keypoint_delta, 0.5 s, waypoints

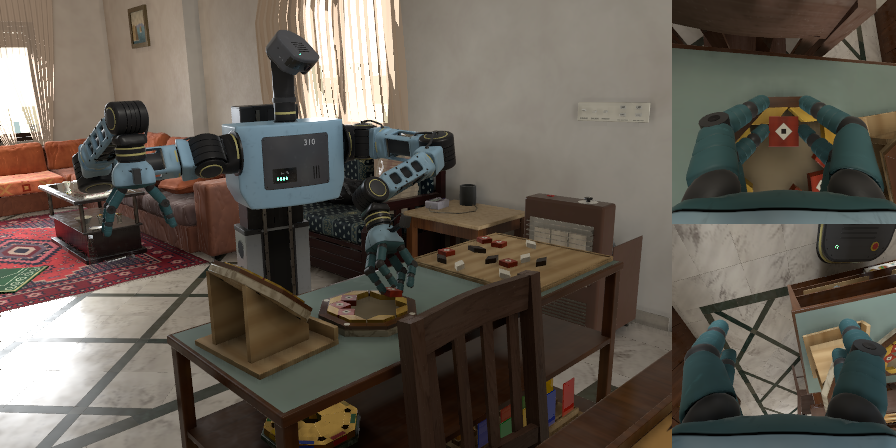R -424 281 1214, 0 100 0, 89 0 46, 112, tips 19 -66 131, 19 66 131, -19 66 131, -19 -66 131. L 113 433 1210, 19 78 -60, -80 -23 -56, 29, tips 19 23 131, 19 -23 131, -19 -24 131, -19 24 131. Base. Camera 1342, -1 24 97, 100 4 0

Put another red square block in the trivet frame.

R500500500500500500500500500t500500500i500500500m500500500r500500500 L444522470507496494508501505t500500500i500500500m500507498r500494499 B500500500
